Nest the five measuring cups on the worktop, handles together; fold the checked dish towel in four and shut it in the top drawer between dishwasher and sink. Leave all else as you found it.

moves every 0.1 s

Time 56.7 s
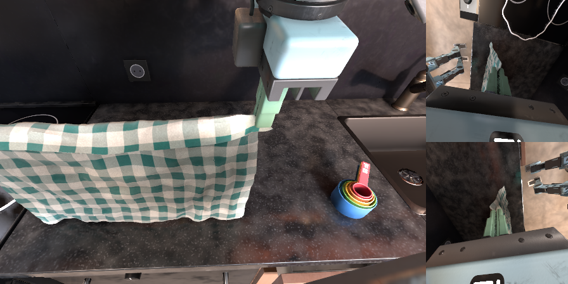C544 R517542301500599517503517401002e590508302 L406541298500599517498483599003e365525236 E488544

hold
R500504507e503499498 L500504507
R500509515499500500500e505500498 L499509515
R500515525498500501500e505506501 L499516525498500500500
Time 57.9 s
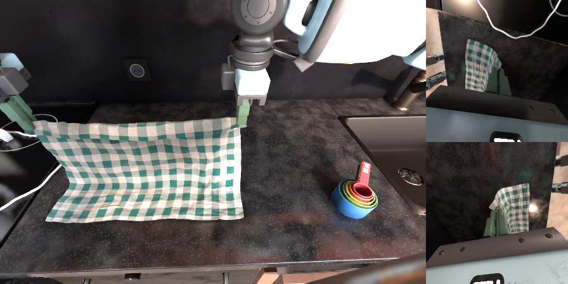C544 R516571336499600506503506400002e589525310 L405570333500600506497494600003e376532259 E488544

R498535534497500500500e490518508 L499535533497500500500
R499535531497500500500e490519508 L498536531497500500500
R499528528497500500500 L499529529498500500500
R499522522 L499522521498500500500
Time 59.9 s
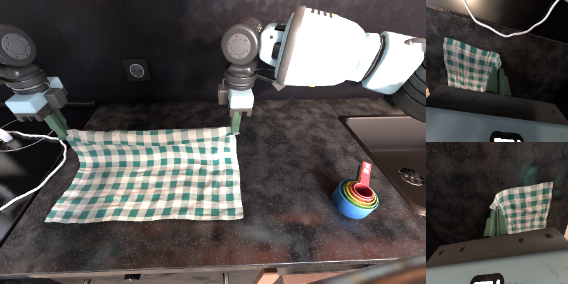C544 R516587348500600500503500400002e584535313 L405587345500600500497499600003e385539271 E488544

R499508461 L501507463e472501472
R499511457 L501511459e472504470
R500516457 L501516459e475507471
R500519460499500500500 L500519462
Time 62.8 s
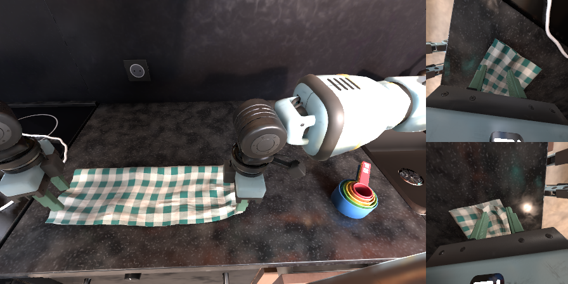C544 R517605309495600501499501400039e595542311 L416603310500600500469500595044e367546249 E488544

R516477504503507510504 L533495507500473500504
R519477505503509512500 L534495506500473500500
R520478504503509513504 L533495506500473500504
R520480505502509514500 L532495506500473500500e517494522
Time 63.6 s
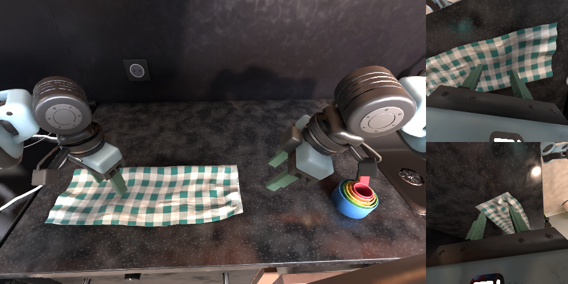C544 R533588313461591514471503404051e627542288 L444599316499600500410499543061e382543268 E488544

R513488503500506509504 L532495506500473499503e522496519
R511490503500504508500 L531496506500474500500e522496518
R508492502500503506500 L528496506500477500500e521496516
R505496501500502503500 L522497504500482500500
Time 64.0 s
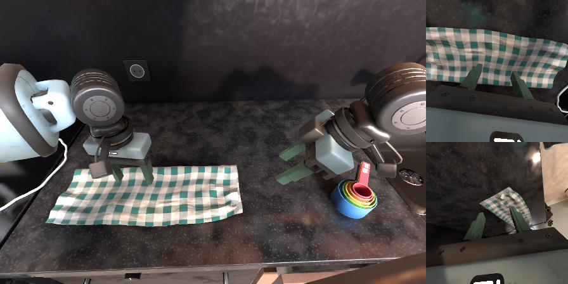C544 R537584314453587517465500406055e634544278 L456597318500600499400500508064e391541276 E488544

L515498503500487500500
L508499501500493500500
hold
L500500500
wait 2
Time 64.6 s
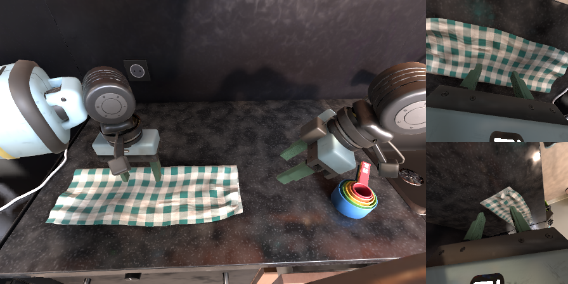C544 R537584314453586517465500406055e635544277 L460597319500600499400500499064e394541278 E488544

L499504500500500500503
L499512501
L499518502501501499500
L500520502
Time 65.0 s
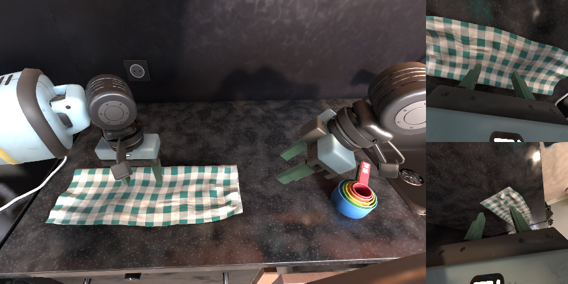C544 R537584314453586517465500406055e635544277 L459601319500600500400500499067e394543278 E488544

L499520501500501500505
L499520501
L499520502
L499520502
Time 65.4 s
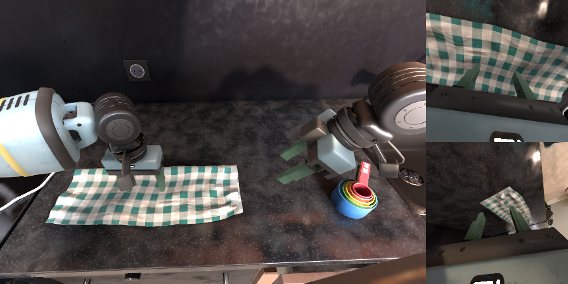C544 R537584314453586517465500406055e635544277 L459610320500600500400500500072e394548278 E488544

L499520502501500500504
L499519501
L500515501500501500500
L500509501
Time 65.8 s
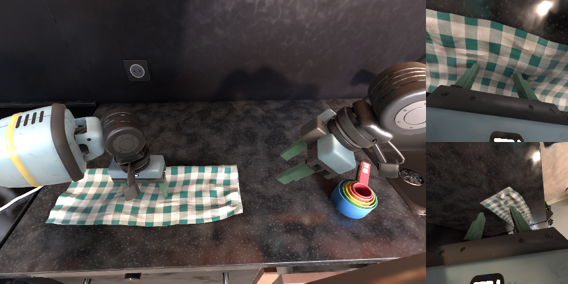C544 R537584314453586517465500406055e635544277 L459617320500600500400500501076e395553278 E488544

L500505500
hold
hold
hold
L500504500500500500493
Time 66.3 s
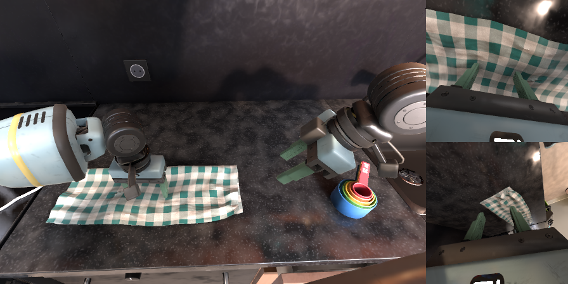C544 R537584314453586517465500406055e634544278 L459617321500600500400500501076e395553279 E488544

hold
L499503500
L499503500500500500493
hold
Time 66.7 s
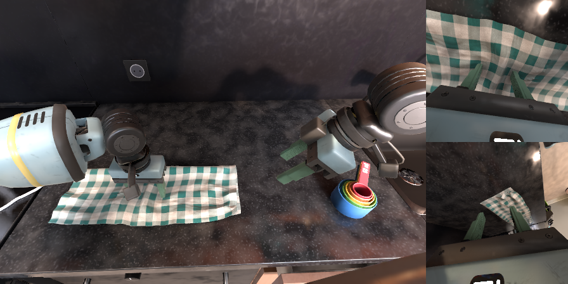C544 R537584314453586517465500406055e634544278 L459617321500600501400500501062e395553279 E488544

L500503500500500500493
hold
L499503499500500500493
hold
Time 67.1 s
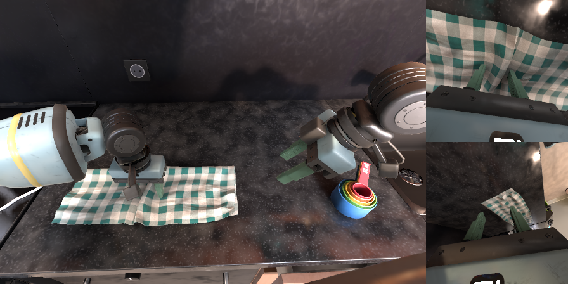C544 R537584314453586517465500406055e634544278 L459617321500600501400500501048e395553278 E488544

L499503500499500500493
hold
L500503500500500500493
hold
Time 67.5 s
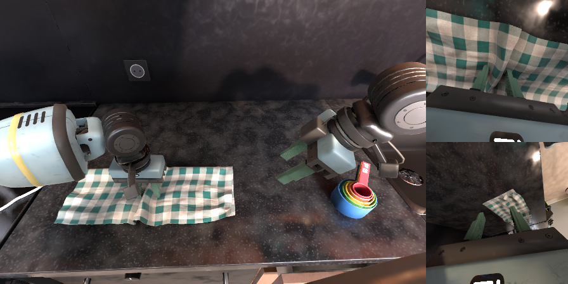C544 R537584314453586517465500406055e634544278 L459617321500600501400500501035e395553279 E488544

L499503499500500500493
hold
L499504499499500500493
hold
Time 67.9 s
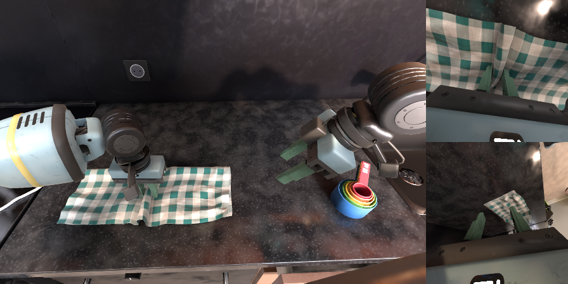C544 R537584314453586517465500406055e634544278 L459617321500600501400500501022e394553278 E488544

L500503500500500500493
hold
L500503500500500500494
hold
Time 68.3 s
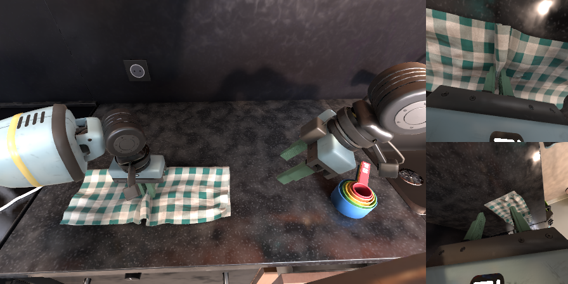C544 R537584314453586517465500406055e635544278 L459617321500600501400500501009e395553278 E488544

L500504499500500500497
L500503499
L500503499499500500497
hold
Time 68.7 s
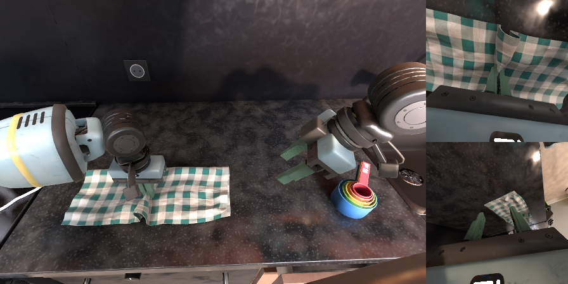C544 R537584314453586517465500406055e635544278 L459617321500600501400500501003e395553278 E488544

hold
L500503500500500500504
hold
L500504499
hold
L499503499
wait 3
L500504500
hold
hold
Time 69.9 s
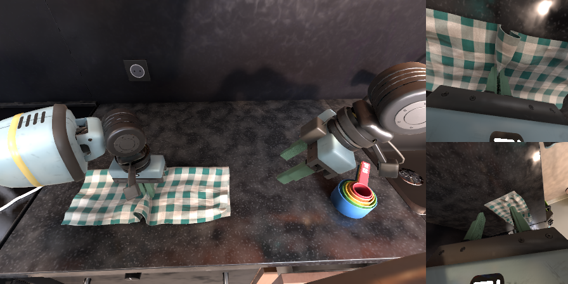C544 R537584314453586517465500406055e634544278 L459617321500600501400500501004e395553279 E488544

hold
L499494499
L499484499
R500500500 L500474501
L501468500
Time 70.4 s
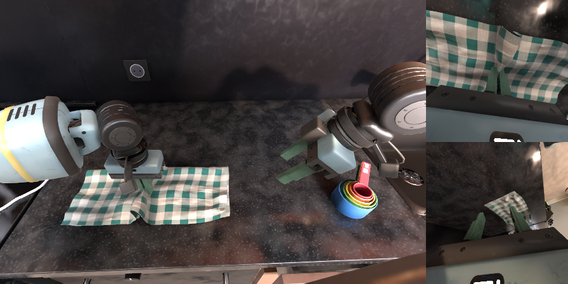C544 R537584314453586517465500406055e635544277 L459611321500600501400500501004e394550278 E488544

L500463500
L500459500
L500453500e501474499
L500448500e503470499
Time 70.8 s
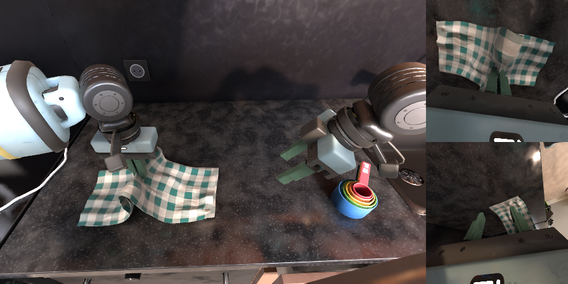C544 R537584314453586517465500406055e635544277 L459593320500600501400500501004e394541278 E488544

L500445500
L500446500
L500446500
L499446498501500500500
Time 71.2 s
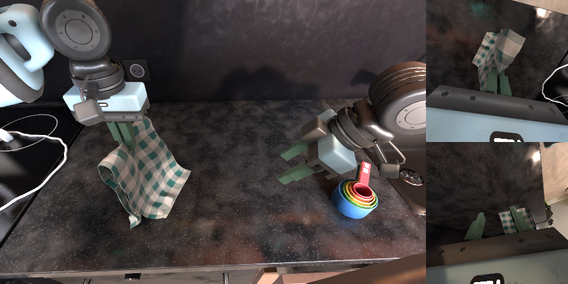C544 R537584314453586517465500406055e635544277 L459570320500600501400500501004e396529277 E488544

L496448490503502501500e500470490
L492452482506505502500e492463481
L489457476508507502500e486466474
L488463474508507502500
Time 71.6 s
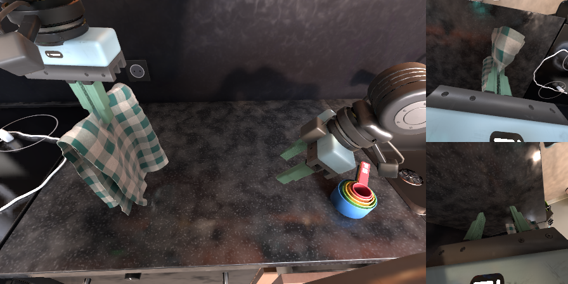C544 R537584314453586517465500406055e634544277 L456549313499600509400498507004e393516270 E488544

L490473478506506502500
L493480485505504502500e492486484
L497491493e496489489
L499497498501501501500e499494495
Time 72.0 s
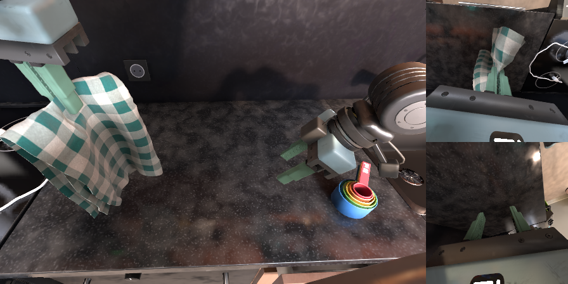C544 R537584314453586517465500406055e635544277 L452540306497599517401495513004e389510263 E488544

L500501500e500500500
hold
hold
hold
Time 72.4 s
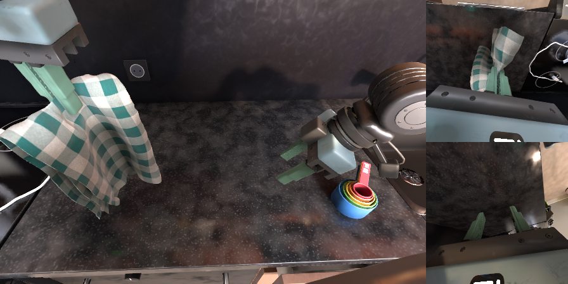C544 R537584314453586517465500406055e635544277 L452540306497599517401494514004e389510263 E488544

hold
hold
hold
hold
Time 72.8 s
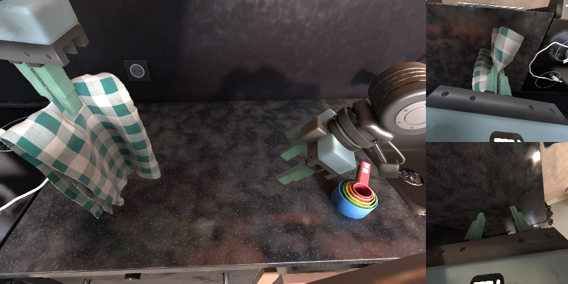C544 R537584314453586517465500406055e635544277 L452540306497599517401494514004e389510263 E488544

hold
hold
hold
hold
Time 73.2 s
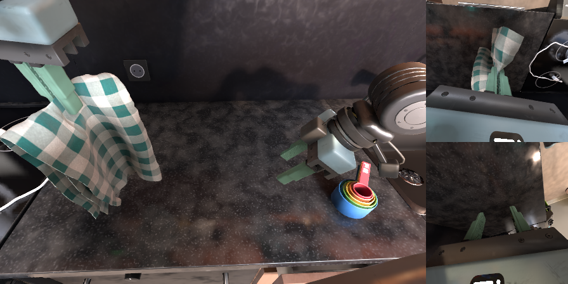C544 R537584314453586517465500406055e635544277 L452540306497599517401494514004e389510263 E488544

hold
hold
B500500498
B499501492
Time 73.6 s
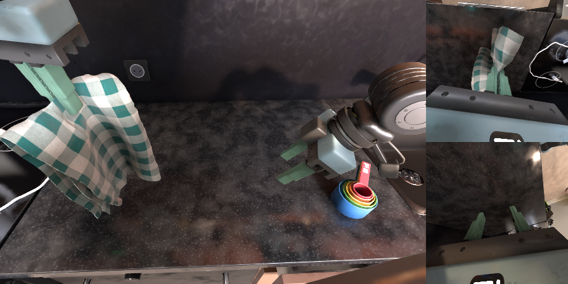C544 R537584314453586517465500406055e635544277 L452540306497599517401494514004e389510263 E488544

B497502484
B496504475
L500499499 B495505467
B494507458
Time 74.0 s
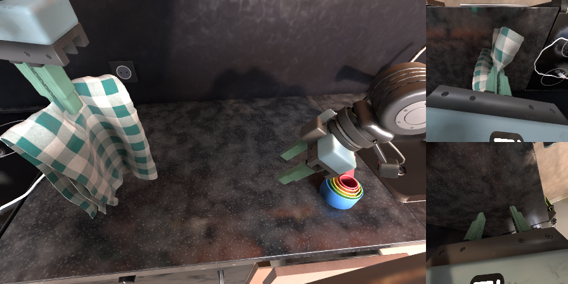C544 R537584314453586517465500406055e635544277 L452540306496599517401494514004e389510263 E488544

B493508451
B492509444
B491509439
B490510433
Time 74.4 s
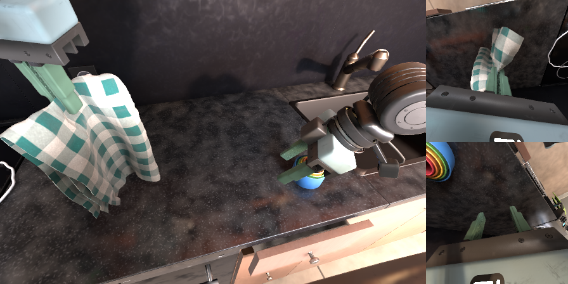C544 R537584314453586517465500406055e635544277 L452540306496599517401494514004e390510263 E488544

B489511428
B489512424
B489512421
B489513418
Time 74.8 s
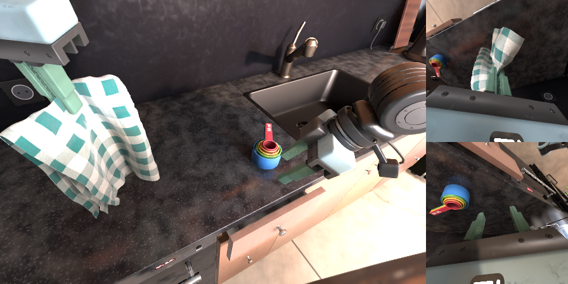C544 R537584314453586517465500406055e635544277 L452540306496599517401494514004e389510263 E488544

B488513418
B488513417
B488513417
B489513419
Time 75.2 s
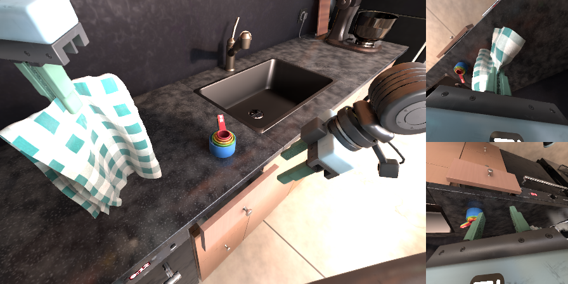C544 R537584314453586517465500406055e634544277 L452540306496599517401494514004e389510263 E488544

B489513422
B489512425
B490511428
B490510434
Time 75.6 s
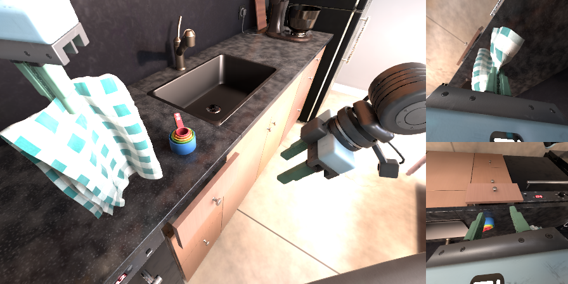C544 R537584314453586517465500406055e635544277 L452540306496599517401494514004e390510263 E488544

B491509439
B492508446
B493507453
B494506460
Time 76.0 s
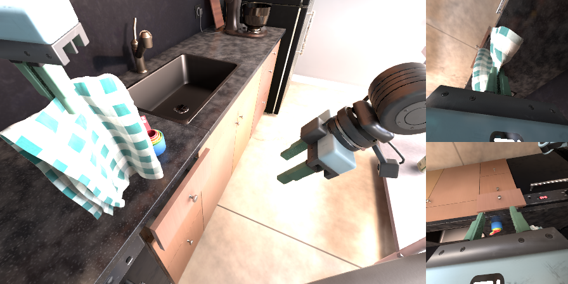C544 R537584314453586517465500406055e635544277 L452540306496599517401494514004e390510263 E488544

B495505468
B497504476
B498502485
hold
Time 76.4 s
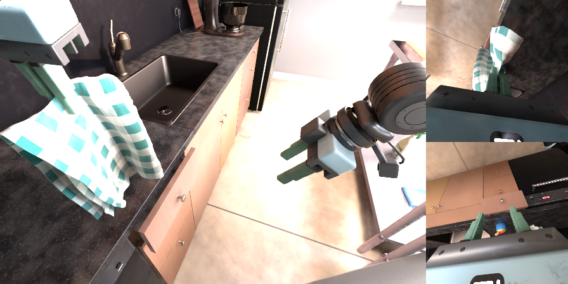C544 R537584314453586517465500406055e635544277 L452540306496598517401494514004e390510263 E488544

hold
hold
hold
hold
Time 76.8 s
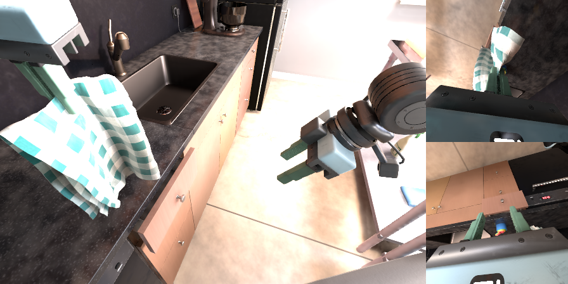C544 R537584314453586517465500406055e635544277 L452540306496599517401494514004e389510263 E488544

hold
hold
hold
hold
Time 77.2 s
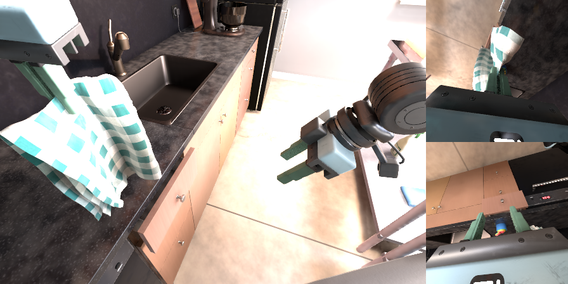C544 R537584314453586517465500406055e635544277 L452540306496599517401494514004e389510263 E488544

hold
hold
hold
hold
hold
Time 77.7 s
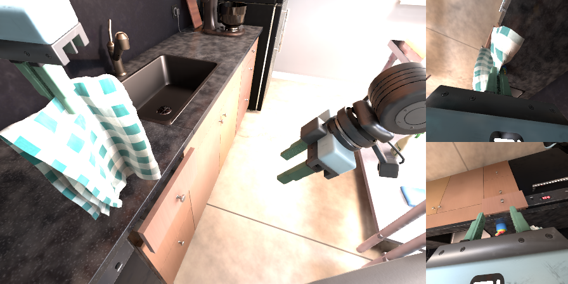C544 R537584314453586517465500406055e635544277 L452540306496599517401494514004e389510263 E488544

hold
hold
hold
hold
R494506501500500501500
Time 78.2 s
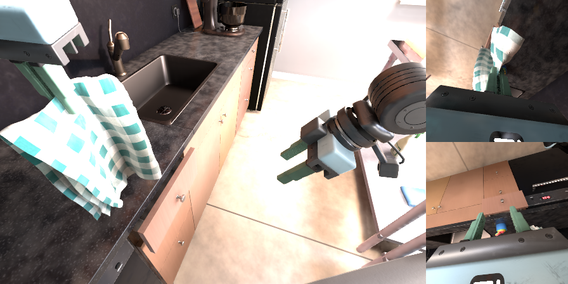C544 R537584314453586517465500406055e635544277 L452540306496599517401494514004e389510263 E488544

R487514503501500503500
R479523506502500504500
R472529507502500505500
R465535509503501507500
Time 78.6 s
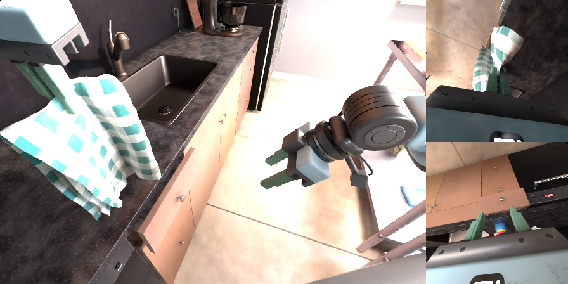C544 R529593316448583519465500406055e631547283 L452540306496598517401494514004e389510263 E488544

R461540510503501508500
R459543510503500508500
R458543510503500509500e472527525
R459543510503501509500
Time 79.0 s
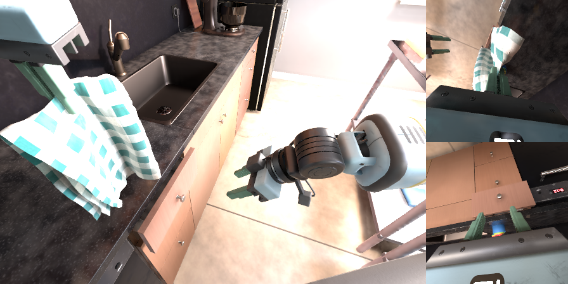C544 R512611321439576523465500407055e620557295 L452540306496598517401494514004e389510263 E488544

R459542510504501508500
R459542511504501508500
R459541511503501508500
R463536511
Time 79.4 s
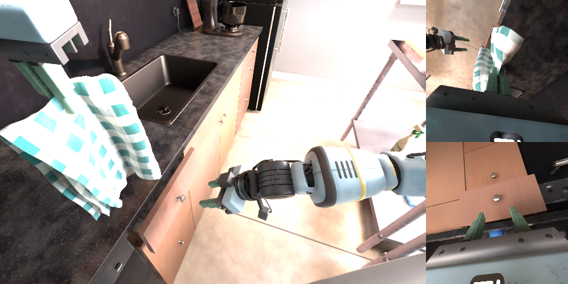C544 R495629325431568527464500407055e606574301 L452540306496598517401494514004e390510263 E488544

R468530511501500503500
R476522509
R484516506
R492508504
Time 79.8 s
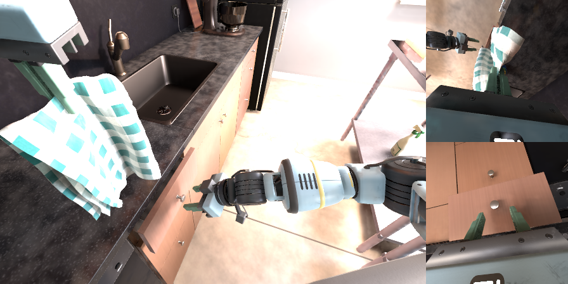C544 R484639329429565527464500407055e595582303 L452540306496599517401494514004e390510263 E488544

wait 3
R500500500
hold
hold
R497503501 L500500500500502500500
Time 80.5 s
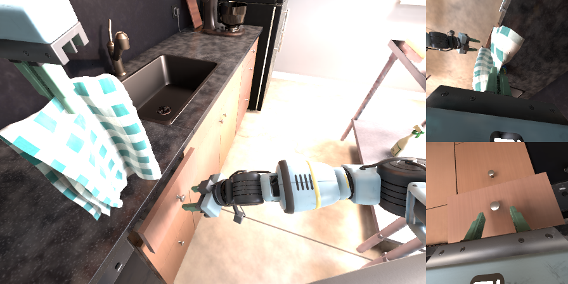C544 R483640329430565527464500407055e595583303 L452540306496599517401494514004e389510263 E488544

R493507504 L500500500499506501500
R489512506500501500500 L500500500499511502500
R486514507 L500500500499516502500
R486514507 L500500500498518502500
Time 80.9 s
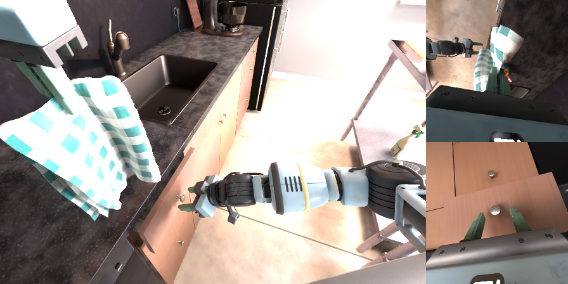C544 R479644332430566528463500407055e590586303 L452540306497599516404492529004e389511263 E488544

R487513506 L500499500498519503500
R491510504 L500500500498519503500
R496504502 L500500500498519503500
R499500500501500500493 L500500500498519502500
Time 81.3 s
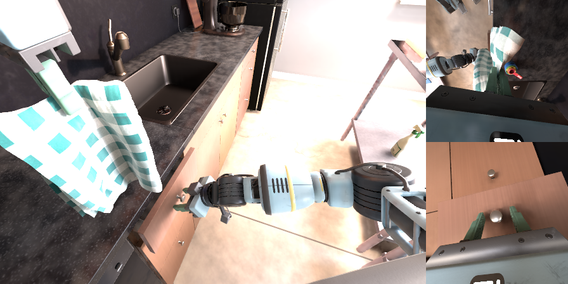C544 R475648333430565528463500407055e585588304 L452540306497599514417490554004e390513265 E488544

L500500500498519502500
R500500500500500500493 L500500500499519502500
R500500501500500500493 L500500500499519502500
L500500500498519502500
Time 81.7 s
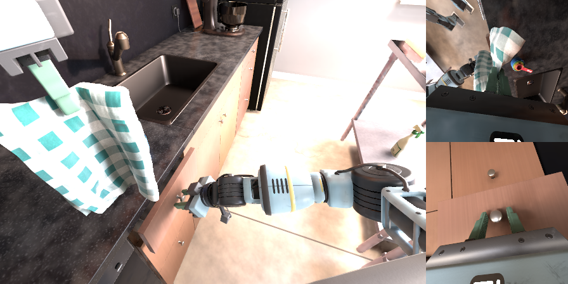C544 R475648334430565528463500407041e585588304 L452540306498599512436489576004e390515266 E488544

R500500500500500500493 L500500500498519502500
L500500500499519502500
R500500500500500500493 L500500500499519502500
L500500500498519502500
